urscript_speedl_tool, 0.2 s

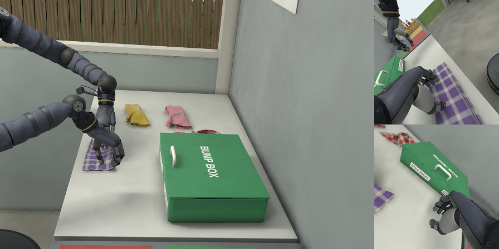R -202 714 1326, 0 100 0, 99 0 17, 21, tips 15 29 124, 21 65 125, 4 65 125, -13 66 122, -27 67 109. L -270 771 1585, 0 100 1, -7 -1 100, 52, tips 15 -14 125, 21 -81 125, 4 -80 125, -13 -81 122, -28 -82 109. Base. Camera 832, 3 39 92, 100 -8 0

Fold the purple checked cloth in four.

speedl(in_tool([-0.008, -0.001, -0.002, 0.00, 0.00, 0.00]), a=5) # right
rq_move(200) # right
set_thumb([0.000, 0.000, 0.000]) # right
set_index([0.000, 0.000, 0.000]) # right
set_middle([0.000, 0.000, 0.000]) # right
set_ring([0.000, 0.000, 0.000]) # right
set_little([0.000, 0.000, 0.000]) # right
speedl(in_tool([0.002, -0.008, 0.005, 0.01, 0.00, 0.05]), a=5) # left
rq_move(118) # left
set_thumb([0.000, 0.000, 0.000]) # left
set_index([0.000, 0.000, 0.000]) # left
set_middle([0.000, 0.000, 0.000]) # left
set_ring([0.000, 0.000, 0.000]) # left
set_little([0.000, 0.000, 0.000]) # left
set_base([0.000, 0.000, 0.00])
